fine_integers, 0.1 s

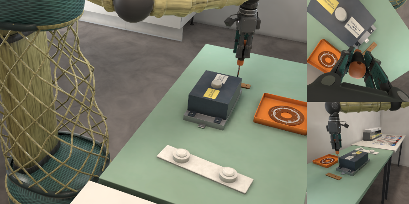R 836 96 1011, 1 0 -100, -44 90 0, 30. Camera 1088 -1362 1701, -32 78 -54, 92 40 3
83597,9598,101075,-7077,30546,29,3043

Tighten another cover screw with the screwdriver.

83610,9430,100853,-299,31354,11,2111
